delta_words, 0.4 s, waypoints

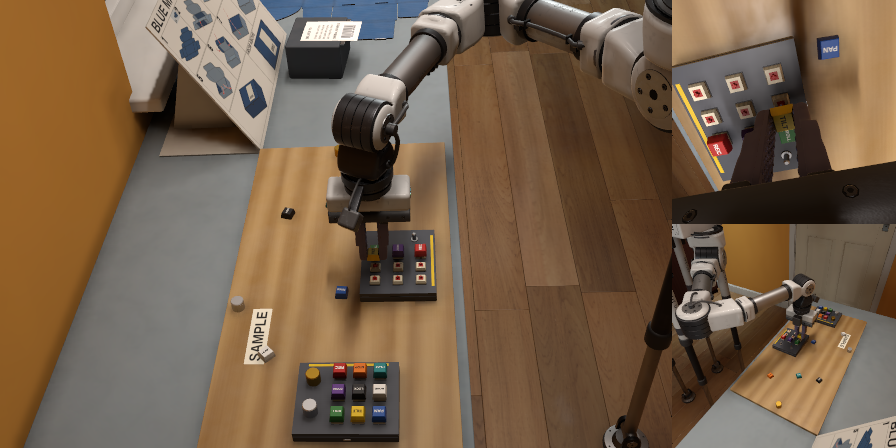R -20 819 839, 0 100 0, -100 0 6, 17. Base. Camera 885, -6 67 74, 100 9 0

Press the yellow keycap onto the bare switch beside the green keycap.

R right 1 down 3 near 2 tipaway 0 close 17 B500500500
